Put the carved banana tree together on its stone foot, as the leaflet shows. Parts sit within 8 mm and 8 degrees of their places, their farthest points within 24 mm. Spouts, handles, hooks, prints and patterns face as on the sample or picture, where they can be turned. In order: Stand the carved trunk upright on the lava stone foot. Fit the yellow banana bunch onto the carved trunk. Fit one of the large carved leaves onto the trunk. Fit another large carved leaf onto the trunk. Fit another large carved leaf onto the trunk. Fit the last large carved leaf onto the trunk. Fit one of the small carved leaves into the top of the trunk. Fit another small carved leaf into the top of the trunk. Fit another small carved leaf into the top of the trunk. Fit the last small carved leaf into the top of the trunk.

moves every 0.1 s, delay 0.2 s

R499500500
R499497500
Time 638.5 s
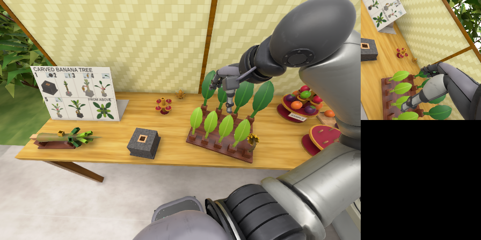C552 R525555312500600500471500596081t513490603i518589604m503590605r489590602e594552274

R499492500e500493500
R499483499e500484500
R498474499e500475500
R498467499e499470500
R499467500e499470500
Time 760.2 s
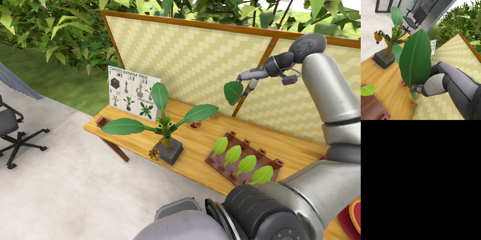C552 R555575339497600492416502554004t513530605i518546605m503546605r490543602e598567271

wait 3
R499500499
hold
hold
R499499499
hold
hold
R494496498501497497500
R488493496503493494500
R481489494504488490500
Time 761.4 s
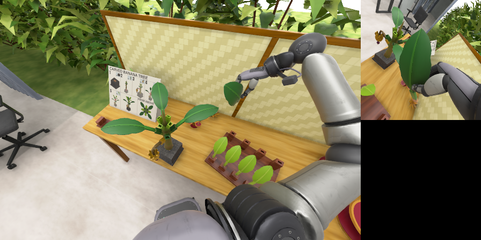C552 R555575339497600492416502554004t513530605i518546605m503546605r490543602e598567271

R477486492505484488500
R474485490506482486500
R473485488506480485500
R472486487506480484500
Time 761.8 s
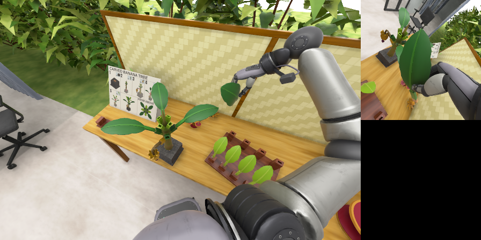C552 R551572338506600496411507545004t513530605i518546605m503546605r490543602e597565273

R472487485505479484500t499503499
R472489484504479483500
R473491483504480483500
R473492482504480483500
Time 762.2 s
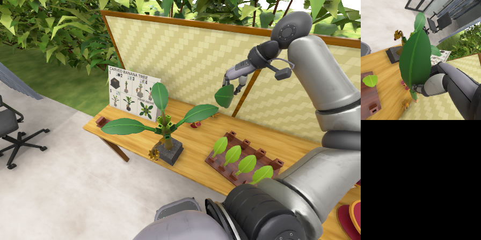C552 R543568334522597505406520526004t513530605i518546605m503546605r490543602e593559278

R473494481503480484500
R472495479503479484500
R472497478502479484500
R472499477502480483500
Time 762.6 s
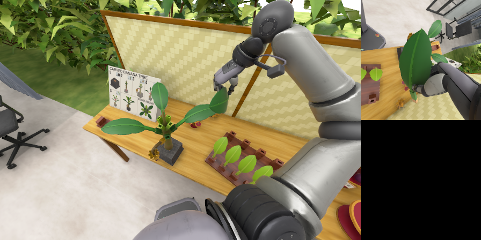C552 R535565328539590518408539503003t513530605i518546605m503546605r490543602e588552284

R472501476502480483500
R471503475501480483500
R471505474501480483500e479477509
R470507473500480483500e477472506
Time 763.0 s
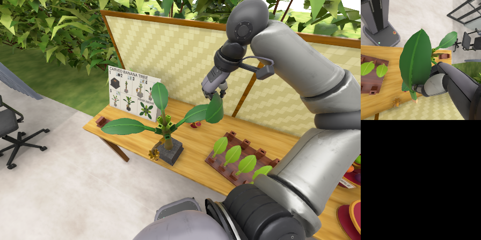C552 R528565322549583528417554487003t513530605i518546605m503546605r490543602e584548286

R470509472500480483500e474469504
R470511470499480482500e471466502
R470513470499480482500e467467503
R470515469499480482500e462471505
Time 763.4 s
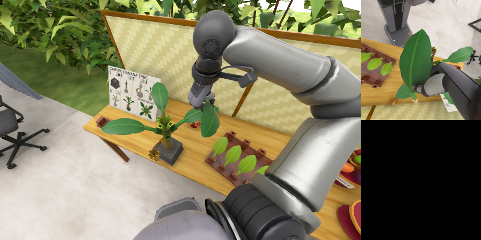C552 R519566315556572541433568471003t513530605i518546605m503546605r490543602e577539289

R469517469498480482500
R468518469498481482500
R468520469497481482500
R467521469496482482500
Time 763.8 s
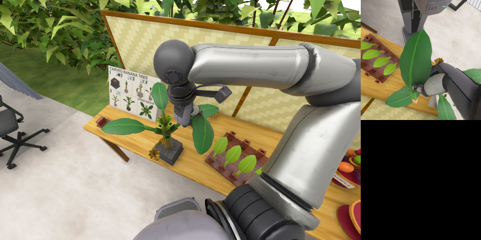C552 R510570306559561553456579458003t513530605i518546605m503546605r490543602e565530290

R467523468495482482500
R466525469495482481500e432484499
R466527470495482481500
R468529475495484482500
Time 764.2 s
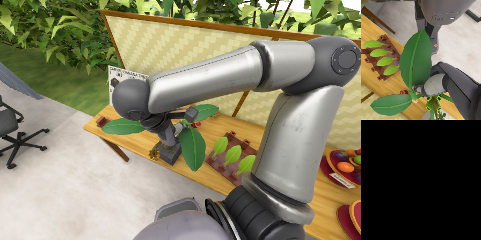C552 R500577296558551563482584448003t513530605i518546605m503546605r490543602e548523293

R470529480495486484500
R476527489496490488500
R483522496497493492500
R490515500
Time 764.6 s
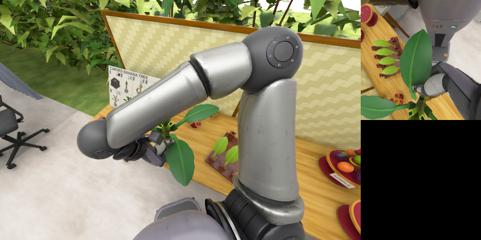C552 R489586288556542571512581443003t513530605i518546605m503546605r490543602e522522293

hold
hold
hold
hold
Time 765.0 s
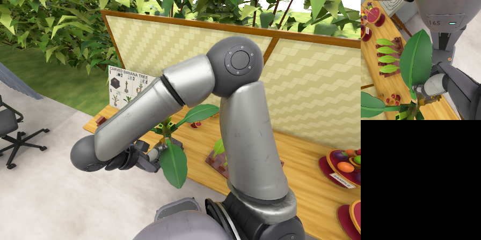C552 R485591287555541573518579442003t513530605i518546605m503546605r490543602e517524293

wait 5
R501500499
hold
hold
hold
R499499500500500499500
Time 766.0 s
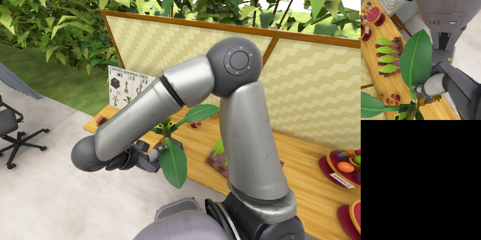C552 R485591287554541573518579442003t513530605i518546605m503546605r490543602e517524293

hold
R499501499501500498500
R499503499503500496500
R499505499504500495500
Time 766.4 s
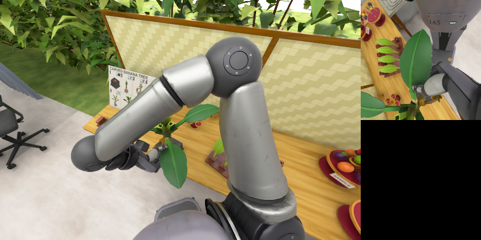C552 R485591287555541573519579442003t513530605i518546605m503546605r490543602e517524293

R499505501
hold
R499503502
R499503503
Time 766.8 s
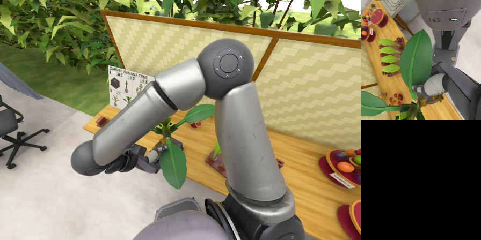C552 R485592288556536574522580445003t513530605i518546605m503546605r490543602e514524292

R499503503
R499504504
R499504504
R499503503
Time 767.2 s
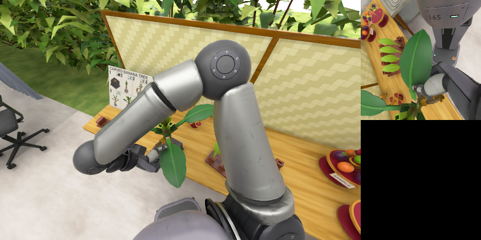C552 R485593289556536574522580445003t513530605i518546605m503546605r490543602e513525292

R499502502
hold
hold
hold
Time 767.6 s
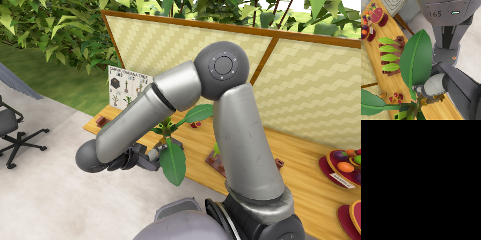C552 R485594290556536574522580445003t513530605i518546605m503546605r490543602e513526293

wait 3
R499498502499501499500t500507498i500496499m500498499
R498498505498501499500t500512495i499493497m500497498r500499500
R498497508497501499500t501517493i499490496m500495497r500498499
R498497509496500499500i499489496
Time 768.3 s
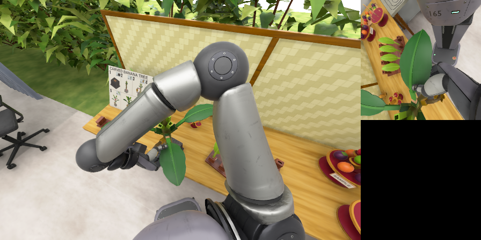C552 R484594290557536574522580444002t513531604i518546605m503545605r490542602e513526293

R498496510496500499500t501515494
R497497510496500500500
R497499510497500500500e501498499
R497501510498500500500e499496497
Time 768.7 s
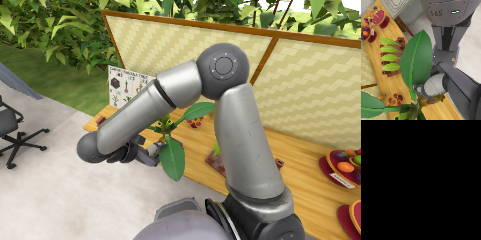C552 R484593293558539572523577440001t513532604i517546605m503545604r489542601e514527295

R497504510e497497497
R497507509499500500500
R497509509
R498510510
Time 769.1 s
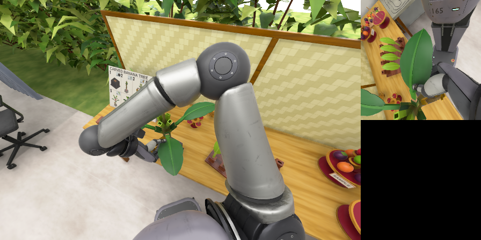C552 R483595296558540571523576439001t513532604i517545605m503545604r489542601e514526294

R498510510
R498509509
R498507507
hold
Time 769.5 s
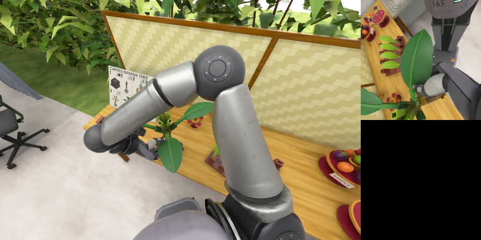C552 R482597299558540571523575438001t513532604i517546605m503545604r489542601e513527295

hold
Rt499515494
hold
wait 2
R500501501t499507498i500495498m501498499
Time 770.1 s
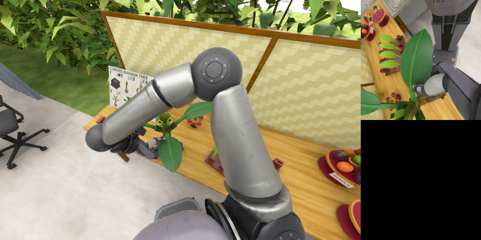C552 R482598300558540571523576439001t514532604i517546605m503545604r490541601e512528296

R500500500499499500500t501500500i500499500m500499500
R501499498t500499500i500502500m500502500r500502500
R500498497499499500500t500498500i500503500m499503500r500503500
R493497491t499497500i500504500m500504500r500505500
R484495485t499492500i500509500m500508501r500513501
R475494478t499492500i500509500m500510501r500511501
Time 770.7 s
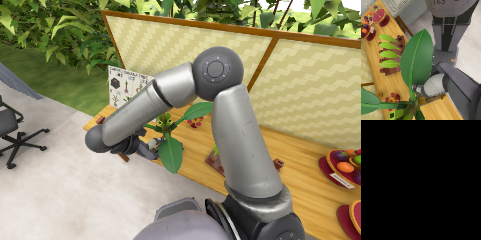C552 R482598298557541571523575438007t514529604i517549606m503548604r490544601e512528294

R470492474t499494500r500509501
R469489472500501502500r500506500
R472484473500502506500m501502500r500504500e485498488
R483477480500505512500
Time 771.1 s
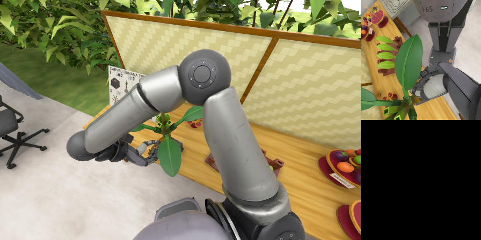C552 R474596291557541571523575438023t513521604i517558606m503557605r490556602e505528291

R497471488500508517500
R511468497499510520500
R521469503499512521500
R526471507499513521500
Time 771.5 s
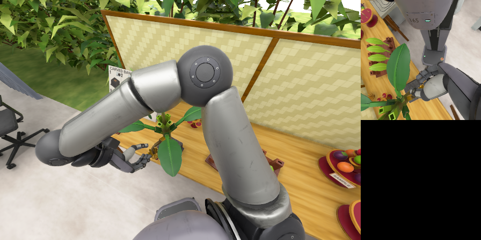C552 R471588286555550567507577437025t513521604i517558606m504558605r490558602e510524289

R527474508499513520500
R525478508499512518500
R522483507499510514500
R515489505500506509500
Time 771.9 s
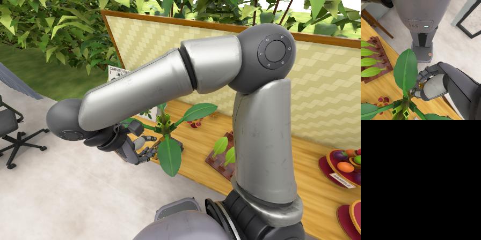C552 R477581288551561560484576437025t513521604i517558606m504558605r490558602e524520291

hold
hold
hold
hold
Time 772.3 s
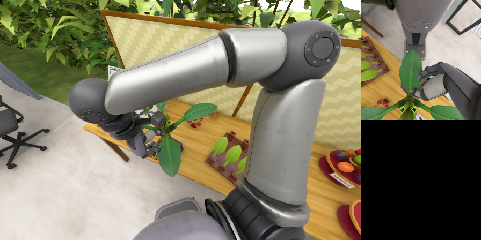C552 R482577289548567556472573438025t513521604i517558606m504558605r490558602e536519291

hold
R506496502499503503500e513504503
R514492505499507507500e528506503
R525489510499511512500
R534487513498514515500
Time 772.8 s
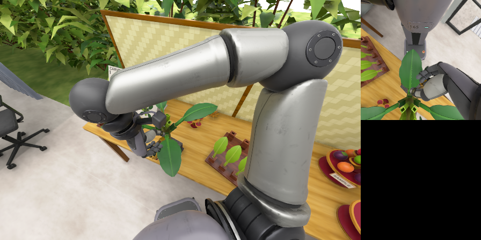C552 R482577290549567556471573438025t513521604i517558606m504558605r490558602e538519291

R540488516498517517500
R544490517498519517500
R547494519498520516500
R549498519497521515500
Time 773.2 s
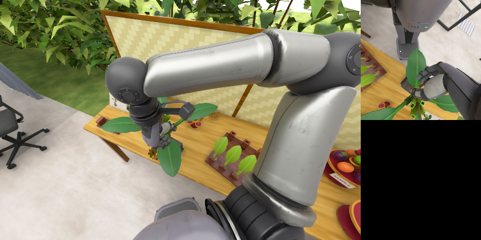C552 R493573294545576547449565443025t513521604i517558606m504558605r490558602e560525290

R551503520497522514500
R553507520497523513500
R554510520497524511500
R555513519496524509500
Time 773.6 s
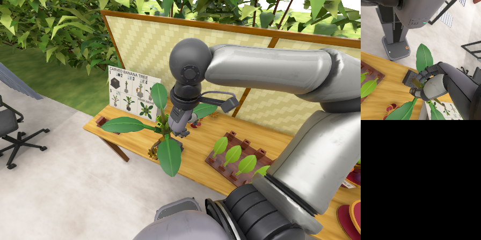C552 R509573300540585535427553456025t513521604i517558606m504558605r490558602e580537284

R555516519496525508500
R555519518497525506500
R555522517497526505500
R554524516497526503500
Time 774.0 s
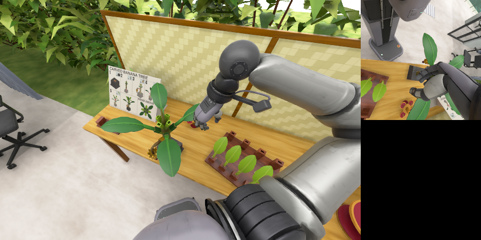C552 R524577305538590522414543472025t513521604i517558606m504558605r490558602e591550278

R553525514497526502500
R552526513497526501500
R551526511498527500500
R549527510498527500500
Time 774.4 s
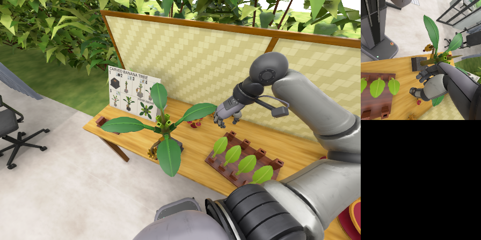C552 R544585311538592507407538500025t513521604i517558606m504558605r490558602e599572268

R546527508498527499500e503531476
R542527507498526498500
R538526506498526497500
R535526506499526497500
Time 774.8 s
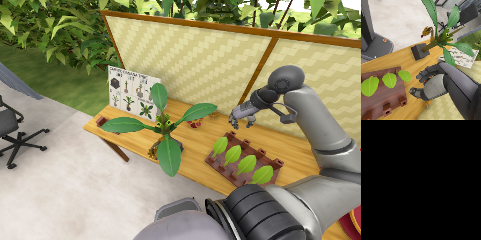C552 R558593314537593495410537523025t513521604i517558606m504558605r490558602e600581262

R531525506499526497500
R527525505499526496500
R522524505498527496500
R518524505498527496500
